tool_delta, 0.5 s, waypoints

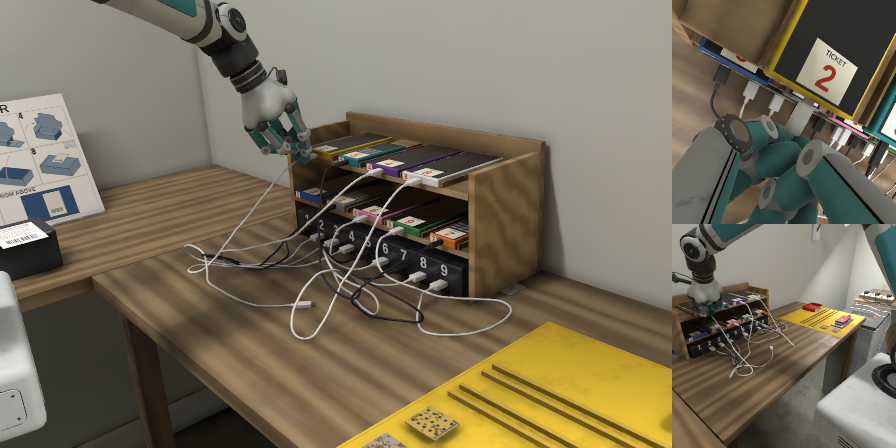R -86 283 1134, 42 90 12, 29 -1 -96, 4, tips 0 -6 143, -21 7 90, 5 8 146, 14 2 115, 9 -8 117. Base. Camera 459, -2 34 94, 100 7 0

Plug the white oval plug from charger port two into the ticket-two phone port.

R503498501499503497496t500507497i500500502m499495497r499495496l502504496 B500500500
